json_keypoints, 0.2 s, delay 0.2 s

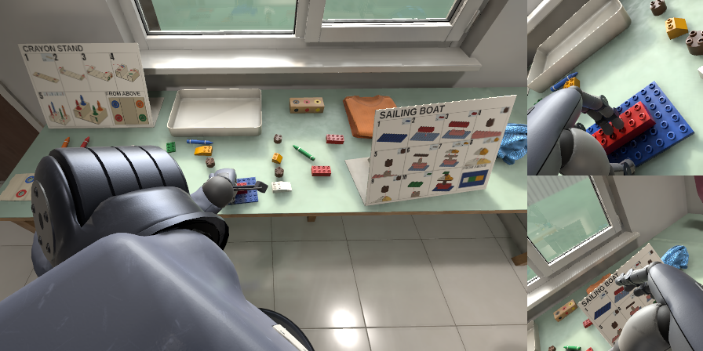R 498 -50 1236, 4 85 -52, 100 -2 4, 96, tips 15 -12 123, 21 106 124, 4 106 125, -13 107 122, -28 104 102. L 294 426 788, 4 4 -100, -58 -82 -6, 37, tips 15 -20 124, 23 -72 124, 6 -72 123, -10 -41 66, -22 -39 60. Base. Head 49 54. Camera 95 50 1455, 39 44 -81, 75 -66 0
{"right": {"points": [493.1, -152.4, 1298.6, 439.9, -48.8, 1233.6, 555.8, -51.7, 1237.9], "thumb": [14.9, -12.0, 123.1], "index": [21.1, 105.6, 124.2], "middle": [3.9, 106.3, 125.3], "ring": [-12.5, 106.7, 121.6], "little": [-28.2, 104.4, 102.2]}, "left": {"points": [288.8, 421.3, 907.4, 277.5, 402.6, 786.0, 310.4, 449.2, 789.2], "thumb": [15.1, -19.9, 124.4], "index": [23.3, -71.6, 124.5], "middle": [6.3, -72.3, 123.0], "ring": [-9.9, -40.6, 66.1], "little": [-21.5, -38.7, 59.7]}, "base": [0.0, 0.0, 0.000], "head": [0.849, 0.951]}

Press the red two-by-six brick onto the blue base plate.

{"right": {"points": [495.8, -147.7, 1298.7, 442.6, -44.4, 1233.5, 558.5, -47.3, 1237.5]}, "left": {"points": [293.5, 425.4, 923.5, 276.2, 399.7, 803.6, 311.0, 449.6, 803.4], "thumb": [14.9, -19.9, 124.3], "index": [24.6, -76.3, 126.3], "middle": [5.5, -75.5, 128.0], "ring": [-10.0, -40.7, 65.5], "little": [-21.3, -38.7, 59.8]}}
